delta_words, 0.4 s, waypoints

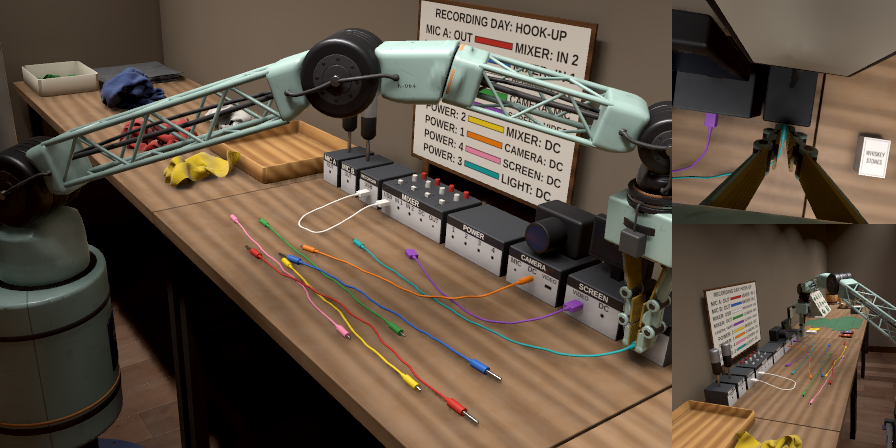R 498 632 1023, 8 99 6, 55 1 -84, 10. Base. Camera 686, 0 40 92, 100 -1 0

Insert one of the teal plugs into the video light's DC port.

R right 9 away 6 tipaway 1 tipright 1 close 5 B500500500
